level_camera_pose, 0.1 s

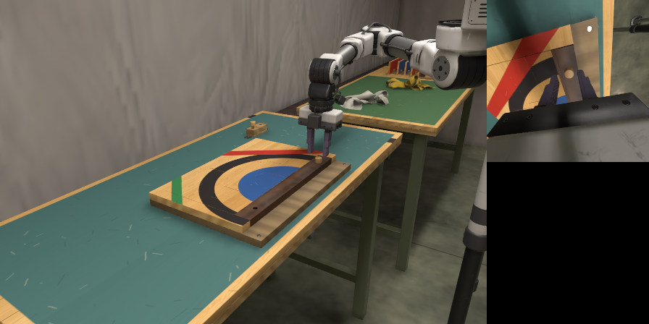R 201 415 1057, -1 100 1, 81 2 -59, 36. Base. Camera 488, -1 39 92, 100 3 0
R550604514499600501581502441036 B500500500

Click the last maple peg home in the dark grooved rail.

R546599522499600500581501441036
